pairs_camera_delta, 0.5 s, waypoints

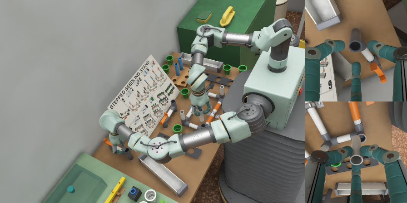R 243 49 1452, 20 62 75, 20 73 -66, 16, tips 0 -16 146, 14 8 146, -14 8 146. L -141 231 1457, 20 63 75, -59 69 -42, 46, tips 0 31 147, 26 -15 147, -27 -15 147. Base. Camera 1329, -20 -63 -75

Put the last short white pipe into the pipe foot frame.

R: position x=+7 y=+22 z=-3 rotation rx=-0.8 ry=-0.7 rz=-1.0 grip=-14 thumb thumb_x=+0 thumb_y=+14 thumb_z=-7 index index_x=-17 index_y=-10 index_z=-10 middle middle_x=+17 middle_y=-10 middle_z=-10 | L: position x=+0 y=-1 z=+0 grip=+1 index index_x=+1 index_y=+0 index_z=+0 middle middle_x=-1 middle_y=+0 middle_z=+0 | base forward=+0 left=+0 turn_left=+0.0
